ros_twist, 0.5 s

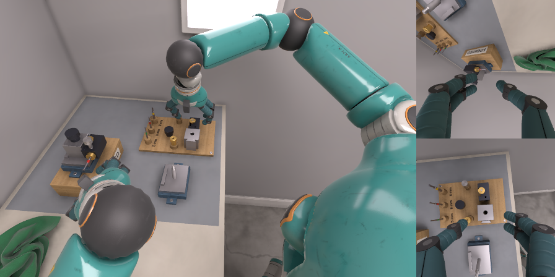R 524 -142 151, 17 -31 -94, -88 -47 0, 64, tips 0 -41 145, 12 40 146, -12 40 146. L 517 172 202, 73 -19 -65, 3 97 -25, 33, tips 0 27 145, 12 -23 146, -12 -23 146. Base. Camera 224 253 587, 35 -59 -73, -83 -56 4

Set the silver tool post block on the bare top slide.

right_twist: {linear: {x: 0.005, y: -0.001, z: -0.103}, angular: {x: 0.02, y: 0.02, z: 0.00}}
right_gripper: {position: 0.065}
right_thumb: {thumb_x: 0.000, thumb_y: 0.000, thumb_z: 0.000}
right_index: {index_x: 0.000, index_y: 0.000, index_z: 0.000}
right_middle: {middle_x: 0.000, middle_y: 0.000, middle_z: 0.000}
left_twist: {linear: {x: 0.000, y: 0.000, z: 0.000}, angular: {x: 0.00, y: 0.00, z: 0.00}}
left_gripper: {position: 0.034}
left_thumb: {thumb_x: 0.000, thumb_y: 0.000, thumb_z: 0.000}
left_index: {index_x: 0.000, index_y: 0.000, index_z: 0.000}
left_middle: {middle_x: 0.000, middle_y: 0.000, middle_z: 0.000}
cmd_vel: {linear: {x: 0.000, y: 0.000}, angular: {z: 0.000}}
